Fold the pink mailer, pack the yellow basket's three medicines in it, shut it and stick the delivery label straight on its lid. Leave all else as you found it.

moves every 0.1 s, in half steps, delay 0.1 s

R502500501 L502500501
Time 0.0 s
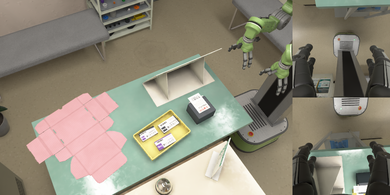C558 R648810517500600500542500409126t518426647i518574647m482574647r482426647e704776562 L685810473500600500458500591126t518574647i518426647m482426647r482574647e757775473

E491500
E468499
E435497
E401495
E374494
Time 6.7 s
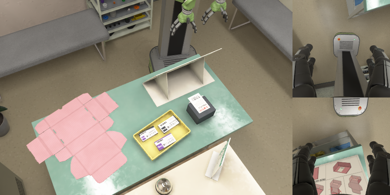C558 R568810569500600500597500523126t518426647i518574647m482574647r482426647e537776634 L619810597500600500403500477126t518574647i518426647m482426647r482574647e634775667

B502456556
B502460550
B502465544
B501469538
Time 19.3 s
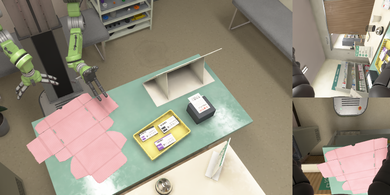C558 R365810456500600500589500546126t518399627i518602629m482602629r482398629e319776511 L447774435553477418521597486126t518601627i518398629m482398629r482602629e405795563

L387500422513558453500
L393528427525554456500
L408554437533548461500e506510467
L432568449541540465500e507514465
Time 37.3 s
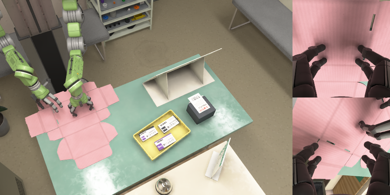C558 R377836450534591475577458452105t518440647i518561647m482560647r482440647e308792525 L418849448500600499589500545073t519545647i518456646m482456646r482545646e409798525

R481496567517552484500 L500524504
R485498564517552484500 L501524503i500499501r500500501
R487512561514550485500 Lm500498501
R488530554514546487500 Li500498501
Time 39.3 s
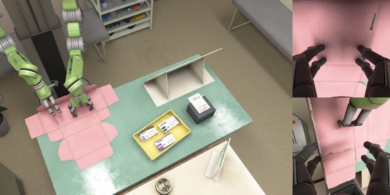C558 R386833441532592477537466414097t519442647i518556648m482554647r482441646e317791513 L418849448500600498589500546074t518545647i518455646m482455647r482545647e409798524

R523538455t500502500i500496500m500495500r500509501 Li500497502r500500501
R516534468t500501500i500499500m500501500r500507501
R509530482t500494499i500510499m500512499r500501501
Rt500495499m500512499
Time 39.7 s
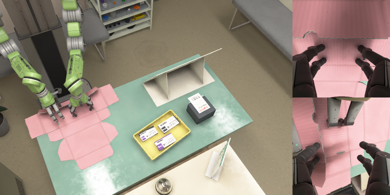C558 R389836435531593478537467413093t519442647i518552648m482551648r482435644e322791507 L418849448500600498589501546075t518545647i518455647m482455647r482544647e410798524

Rt500496499r500506503
Rr500509504 Li500498501
R501522498t500499500r500512504 Lr500501501
R493502510493496496500r500513505
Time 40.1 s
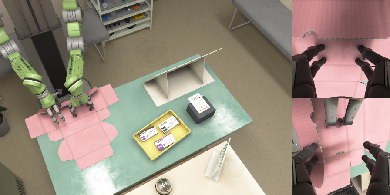C558 R389836435530593479537468413105t519439646i518559647m482560647r482432644e323791506 L418849448500600498589501546075t518545647i518455647m482455647r482544647e410798524

R483480525493494496500r500515505
R470470545495494497500t500501501r500513504
R462472566503496499500r500510503 Li500499501
R459472567514490503500r500507501
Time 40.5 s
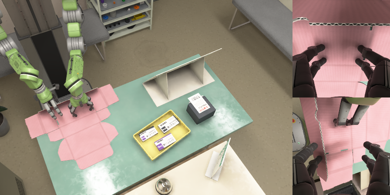C558 R383832444532593479539467414104t519439647i518559647m482560647r482445649e316789514 L418849448500600498589501546075t518545647i518455647m482455647r482545646e410798524

R460466552526484506500t500501500r500503500 Lr500501501
R465456507536494500500r500499499 Lr500501501
R468452461544508493500r500494498e542470436
R469458428545522487500r500493498e543480412
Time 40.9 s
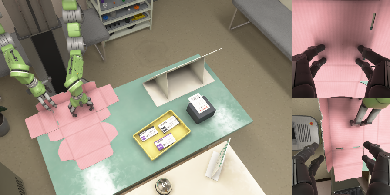C558 R376823448533594502542488410103t519440647i518559647m482560647r482446648e319783510 L418849448500600498589501546074t518545647i518455647m482455647r482545646e410798524

R471470416544532484500r500494499e531482404
R473478412543538486500r500496499e518474404 Li500499501e499506506
R475478413541538485500e508466405 L499524506e499510506
R478482417541538485500 L501508507
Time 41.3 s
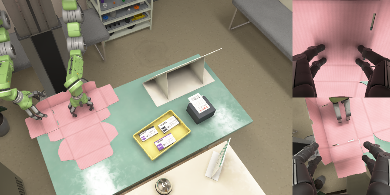C558 R370817430546586521518514403103t519440647i518559647m482560647r482440647e323778490 L418849448500600498589501546074t518545647i518455647m482455647r482545646e409798524

R481486423543540486500 L501492507503498499500r500501501
R488490431544540489500 L497484510502480501500
R493494443543538491500 L494480512500460500500
R500500453542536492500 L492488516500448500500i500501499r500499499
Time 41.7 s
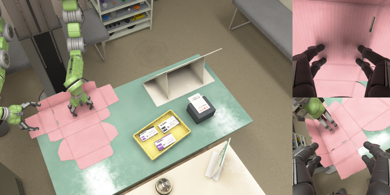C558 R368815415561573532494545411103t519440647i518559647m482560647r482440647e322770472 L418847449500600500581500558076t518545647i518454648m482455647r482546647e409797526

R506506458544536493500e493494434 L492494516500444500500
R514512460546536494500e495510439 L493498514500444500500i500501499
R517518462547536495500e496516446 L495500513500442500500
R518518464547536495500e495520453 L495498513500442500500e500498504
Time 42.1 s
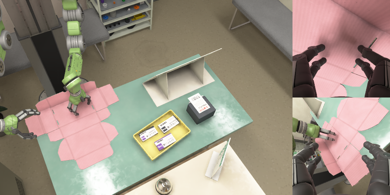C558 R370816406573558538477572434103t519440647i518559647m482560647r482440647e320769459 L416846452500600500552500586074t518545647i518455647m482455647r482545646e409797528

R519518467547536495500e496522460 L493498514502442501500e497486510
R518518469545534496500e496518464 L493498514499442502500e499486511
R519520472544534498500e498514470 L493498514499442502500e499492511
R519522480532526499500 L494500515500442500500e497498510
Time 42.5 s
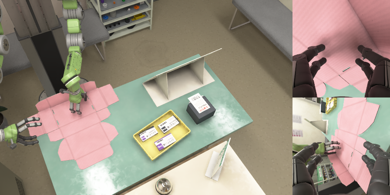C558 R373819398583542536468590469103t519440647i518559647m482560647r482440647e319772450 L414846454500600500512500599074t518545647i518455646m482455647r482545646e408795531

R517522493520516501500 L494498515500442500500e498498508
R515520501507508504500 L494500515500442500500
R513516505503506504500 L493500514500444500500
R511514505500502504500 L494506512500450500500
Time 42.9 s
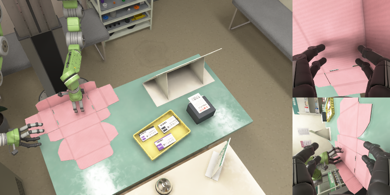C558 R376823396586540533465592481103t519440647i518559647m482560647r482440647e320774450 L413846457500600500470500595074t518545647i518455646m482455647r482545646e407795533

R510514507 L495514511500458500500
R508514506498500504500 L498524508500474500500
R508514506 L500530504
R508512506498502504500e505518507 L501522503492500498500e500504500
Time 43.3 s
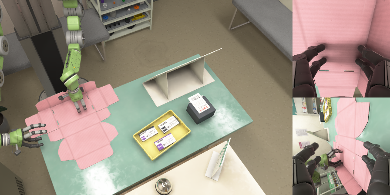C558 R378826397585542533463591481103t519440647i518559647m482560647r482440647e321775450 L412849458501600500451501587073t518545647i518456646m482456646r482546646e407795535

R509512505498500504500 L499516506484502492500r500499501
R509516505498500504500 L497514510479500489500t500499500
R510514503498500504500 L497514510477500488500m500498500
R511514505498500504500 L498516508479502489500r500498502
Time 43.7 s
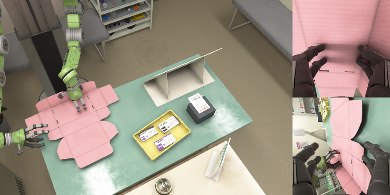C558 R379829398584544532460590480103t519440647i518559647m482560647r482440647e322777451 L412849458507599487452515586074t518545646i518455646m482456646r482546646e406797542

R511512505498500504500 L499516506479502489500i500499501r500497502
R514512507 L499516506477500488500m500498501
R520512508 L499516506477500488500m500498501
R537510519502496496500 L500516504484502492500t500499501
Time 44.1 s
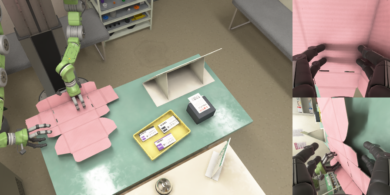C558 R382831399583546532459589479103t519440647i518559647m482560647r482440647e323779452 L412848459515595473454531583074t518545646i518455647m482455647r482546646e405800552

R555506528504494493500 L502518501m500499500r500497502
R564504533506494488500 Lr500497502
R568502535506494483500
R561500531507494481500
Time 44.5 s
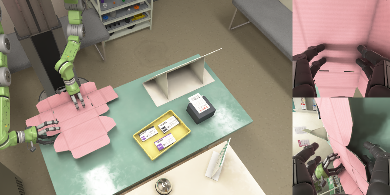C558 R394832406585537537468593480103t519440647i518559647m482560647r482440647e328780453 L411848459516594470455534582074t518545647i518455647m482454647r482545646e406800554

R550500525506496483500
R532502516505498489500 Lt500500499r500496502
R515500505m500499500 Lm500501500
Rm500499500 Li500501500
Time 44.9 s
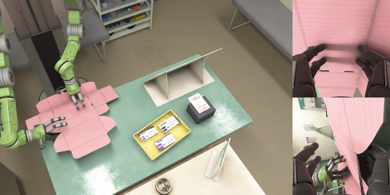C558 R401832410587529540476595483103t519440647i518559647m482561647r482440647e331780452 L411848459516594470454534582074t518544646i518455647m482454647r482545646e406800554

Rm500499500
R503502499 Le500514500
L505520496507500504500
L505522496513500509500
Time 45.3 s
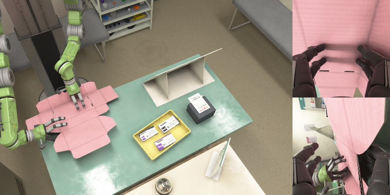C558 R401832410587529540476596483103t519440647i518559647m482560647r482440647e331780453 L412848459516595472454532583074t518545646i518455646m482455647r482546647e405800552

L505524494519502512500m500501500
L505524494520502513500r500495502
L505526496520500513500
L504526497520500513500i500500501
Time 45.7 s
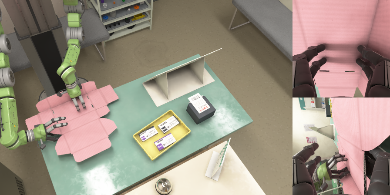C558 R401832410587529540476596483103t519440647i518559647m482563646r482440647e331780453 L412848458508599486452516586073t518545646i518456646m482456646r482547647e406798543

L503528499520500513500r500493501
Rm500494502 L502528501522500514500
Rm500491502 L501530503520500513500i500498502r500492500
Rm500488503 L500530504518500509500m500499501r500492500
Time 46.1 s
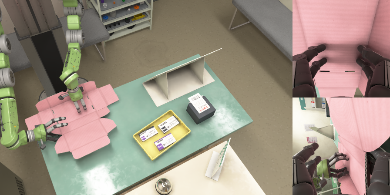C558 R401832410587528540476596483104t519440647i518560647m482569645r482440647e331781453 L413849457500600499451501587072t518545646i518457646m482456646r482547648e407795534

Rm500485503 L499528506512502506500m500498501r500491500
Rm500484503 Li500497502r500491500
Rm500482503 Li500496502m500497501
Rm500481503 Lr500494499
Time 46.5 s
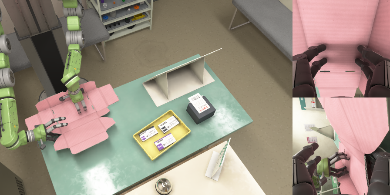C558 R401832410587529540476596483104t519440647i518560647m482567645r482440647e331781453 L413849457499600501451499587072t518545646i518457646m482457646r482543647e408794533

Rm500481503 Li500495502r500495499
Rm500480503 Lm500496502
L497528510509502505500r500499500
Rm500481502 Li500494501r500501500
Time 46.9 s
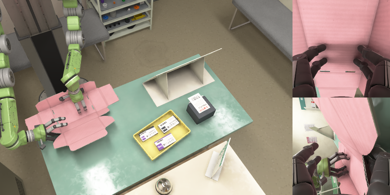C558 R401832410587529540476596483104t519440647i518560647m482563646r482440647e331781453 L413849457499600500451499587072t518545646i518457647m482457646r482539646e408794533

Rm500481502 Li500494501m500495501r500505500
Li500494501
Rm500482502 Li500493501r500505500
R502496501499500502500 Lm500495501
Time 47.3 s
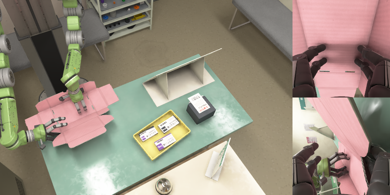C558 R401832410587529540476596483104t519440647i518560647m482560646r482440647e331780453 L413849457499600500451500587072t518545646i518456646m482456646r482543646e407794533

R499492506493494496500
R498488513487490491500
R496486516483490489500 Li500493501
R496486516485490490500m500486502 Li500492502m500494502
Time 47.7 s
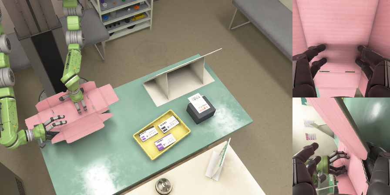C558 R400830412586528542483595473104t519440647i518560647m482558647r482440647e331781454 L413849457499600500451500587072t518545646i518456646m482456646r482544646e407794533

R499490511490494493500
Rm500487501
Rm500488501 Li500492501
Rm500489501
Rm500490501 Lm500494501
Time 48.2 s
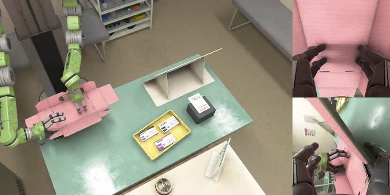C558 R400829413586527543487594468104t519440647i518560647m482557647r482440647e331782455 L412849457500600500451500587073t518545646i518456647m482456647r482545646e407794533

Rt500494500i500506500m500497502r500494500 Li500491501
Rt500488500i500512500m500505503r500489500
Rt500485498i500516498m500514501r500484498
Rt500484495i500517495m500520496r500483495 L499528506
Rt500483491i500517491m500524489r500483491 Li500491500
